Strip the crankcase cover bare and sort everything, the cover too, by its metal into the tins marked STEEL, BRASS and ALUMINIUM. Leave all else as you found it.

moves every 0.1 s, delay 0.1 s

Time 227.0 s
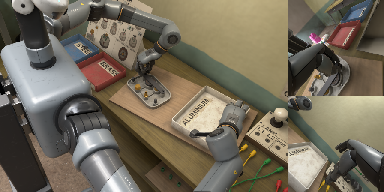C546 R577696406532585542537448577096t517487622i529606623m506607625r482607621e507656294 L505727506500600500594500534009t516466623i525441624m506441624r486457556e450653514

L499497499
L500495499t502489496i500505498
L500495500m500507497
L500497500
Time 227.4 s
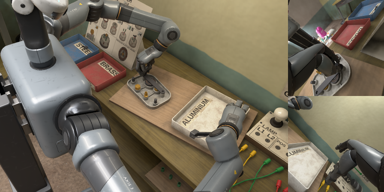C546 R577696405532585543537448577096t517487622i529606623m506607625r482607621e507656294 L505726505500600500592500539009t517466623i525441624m506441624r486457556e449653514

Lt501491498i500504499m500505498
hold
hold
L499493500
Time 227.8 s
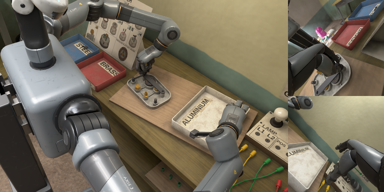C546 R577696406532585543537448577096t517487622i529606623m506607625r482607621e507656294 L505726505500600499592500539009t517467623i525441624m506441625r486457556e449653514

L499486501
L498481502
Re500501500 L495480503502501500500e495482503
Re500501500 L483483511508507500500e487472507
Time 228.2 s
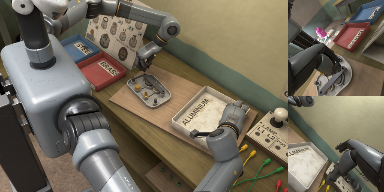C546 R577696406532585543537448577096t517487622i529606623m506607625r482607621e507657294 L504718506500600501592499538009t517467623i525441624m506441625r486457556e447648515

L470488518514514500500e479472509
L463494521521521501500
L461499523526525502500t501490497i500505498m500506497
L459502525528526505500t502488496i500506498m500507497
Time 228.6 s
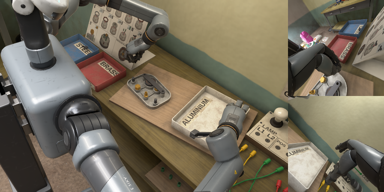C546 R577696406532585543537448577096t517487622i529606623m506607625r482607621e507657294 L491715515504597525599493514009t517467623i525441624m506441625r486457556e439639519

L457502526526523507500t502486495m500508496
L455502529517514505500
L453502532507506502500t502487496
L452502534
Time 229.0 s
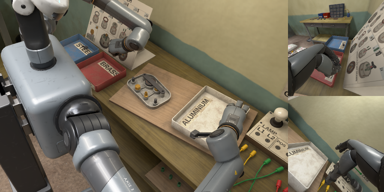C546 R578696405532585543537448577096t517487622i529606623m506607625r482607621e506657294 L470716530509585552599500484009t517466623i525441624m506441624r486457556e423631522

L451502534t501490497m500507497
L452501533t501492498i500504499m500506498
L454500532t501491497m500506497
L454501532t501492497
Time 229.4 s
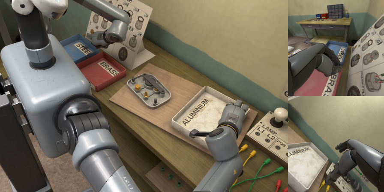C546 R577696406532585543537448577096t517487622i529606623m506607625r482607621e507657294 L451716543509585552599500484009t517467623i525441624m506441625r486457556e406629521

L454503532
L456509531t501490497
L461516527t501489497i500505498
L476527516t501488497m500506497
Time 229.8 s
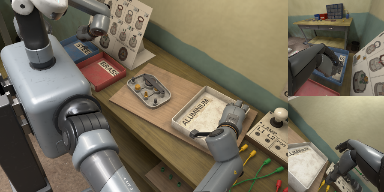C546 R577696406532585543537448577096t517487622i529606623m506607625r482607621e507657294 L432719558509585552599500484009t517467623i525441624m506441624r486457556e387628516

L491534506t501487496i500506498m500507497
L499530501
L501521500
L501514499
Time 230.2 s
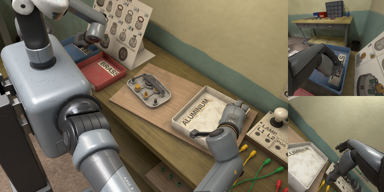C546 R578696406532585542537448577096t517487622i529606623m506607625r482607621e506657294 L427733561508585553599500484009t516466623i525442624m506441624r486457556e391632519

L499510499t501492498i500503499m500506498
hold
L500501500
L501500500
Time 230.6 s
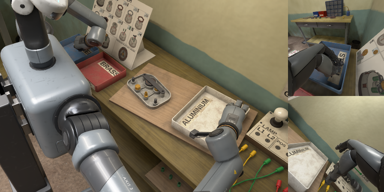C546 R577696406532585543537448577096t517487622i529606623m506607625r482607621e507657294 L427735561508585553599500484009t516467623i525441624m506441625r486457556e393633519

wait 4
L500500499
hold
hold
hold
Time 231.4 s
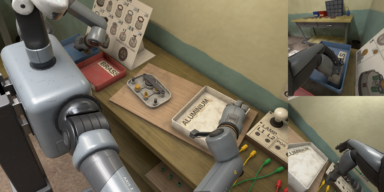C546 R577696406532585543537448577096t517487622i529606623m506607625r482607621e507657294 L427736561508585553599500484009t516467623i525441624m506441625r486457556e393633520

Lt501495499i500502500m500503499
Lt500499500i500501500m500501500
Lt500501500i500499500m500499500
Lt500501500i500498500m500498500
Lt500502500i500497500m500497500
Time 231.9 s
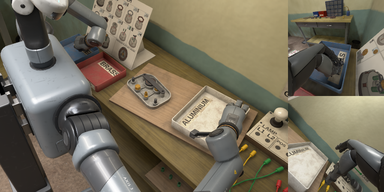C546 R577696406532585543537448577096t517487622i529606623m506607625r482607621e507657294 L427736561508585553599500484012t516469624i525441625m506440625r486457556e393633520

Lt500503500i500497500m500497500
Lt500505500i501494500m500494500r500501504
Lr500501505
Li500496500r500501505
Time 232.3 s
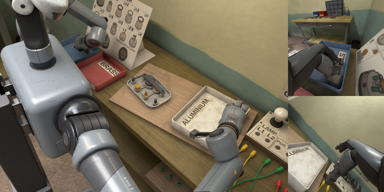C546 R577696406532585543537448577096t517487622i529606623m506607625r482607621e507657294 L427736561508585553599500484019t516472624i525437625m506436625r487458557e393633520

Lr500501505
L500496500r500501505
L500491500r500501504
L500485500
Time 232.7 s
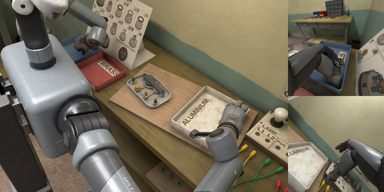C546 R577696406532585543537448577096t517487622i529606623m506607625r482607621e507657294 L427734561508585553599500484025t516474623i525433625m506433625r487459565e391632519

L499481500r500500501
L500477500
L500473500
L500472500
